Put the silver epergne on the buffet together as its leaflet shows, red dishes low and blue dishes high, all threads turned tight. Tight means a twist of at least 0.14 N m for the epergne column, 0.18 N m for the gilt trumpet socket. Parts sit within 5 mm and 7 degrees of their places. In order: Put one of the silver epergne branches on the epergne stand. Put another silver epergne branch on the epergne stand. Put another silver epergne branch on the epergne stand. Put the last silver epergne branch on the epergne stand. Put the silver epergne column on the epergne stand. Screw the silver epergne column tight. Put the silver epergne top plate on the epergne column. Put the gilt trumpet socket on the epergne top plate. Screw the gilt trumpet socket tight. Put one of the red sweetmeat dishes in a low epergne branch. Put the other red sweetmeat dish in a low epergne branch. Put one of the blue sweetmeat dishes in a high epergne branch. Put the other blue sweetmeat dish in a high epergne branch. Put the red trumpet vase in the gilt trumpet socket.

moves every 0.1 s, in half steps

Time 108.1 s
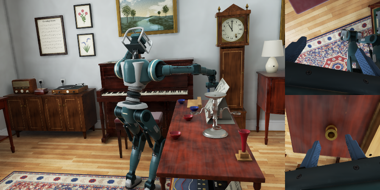C512 R658636808500600500401500485056e608564755 L460593898500600500570500429110e485495842

hold
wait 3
R500500497
hold
hold
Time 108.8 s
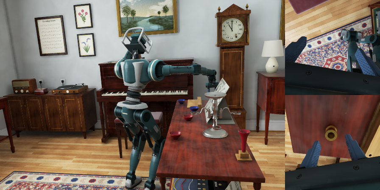C512 R657636808500600500401500485056e608564754 L460593898500600500570500429110e485495842

hold
R504516495
R506532489
R505548491
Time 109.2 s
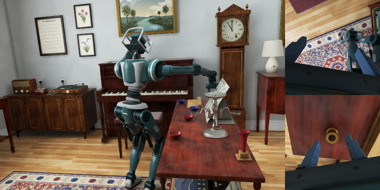C512 R658639807500600500401500485056e608566754 L460593898500600500570500429110e485495842

R501552496
R500546500
R500536500
R500520500
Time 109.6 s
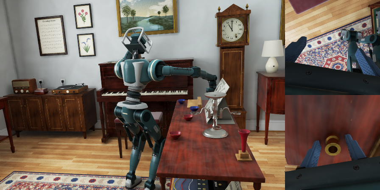C512 R658649806500600500401500485056e607571757 L460593898500600500570500429110e485495842

hold
hold
R500500500500500500460
R500500500500500500460
